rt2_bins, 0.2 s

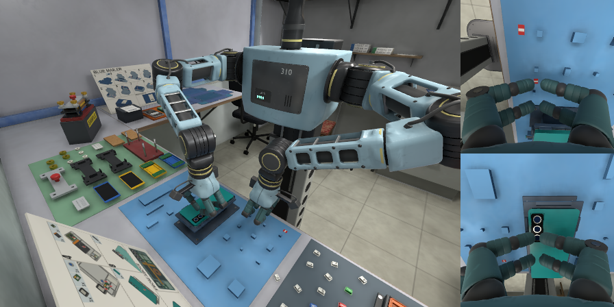R 456 19 65, -4 0 -100, 1 -100 0, 5, tips 19 -10 109, 19 11 109, -19 10 109, -19 -11 109. L 345 124 32, 1 -13 -99, 100 8 0, 6, tips 19 11 109, 19 -11 109, -19 -11 109, -19 11 109. Base. Camera 725 354 506, -64 -57 -52, -67 74 0

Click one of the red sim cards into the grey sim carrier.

0 121 123 132 128 128 128 221 128 123 128 128 132 128 128 133 128 128 124 128 128 126 132 128 128 128 241 128 128 128 128 128 128 128 128 128 128 128 128 128 128 128
